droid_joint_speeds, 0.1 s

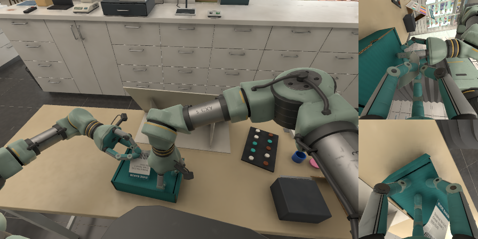R joints 93 -8 -109 99 -113 82 141, 356 126 85, -1 1 -100, -52 85 2, 37, tips 0 -26 146, 23 14 146, -23 13 147. L joints 28 59 -41 90 -64 98 -105, 376 224 155, -22 -97 -13, 33 -20 92, 0, tips 0 4 146, 7 -4 145, -5 -4 146. Torso joints 434. Base. Camera 103 21 621, 68 16 -71, 23 -97 0

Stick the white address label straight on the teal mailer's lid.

[0.03, 0.00, 0.02, 0.01, 0.02, 0.02, -0.01, 0.70, 0.000, 0.000, 0.000, -0.026, -0.022, -0.002, 0.000, 0.000, 0.000, -0.01, -0.01, -0.02, -0.04, -0.02, 0.02, -0.05, 0.80, 0.000, 0.000, 0.000, 0.000, 0.000, 0.000, 0.000, 0.000, 0.000, 0.000, 0.000, 0.000, 0.00]
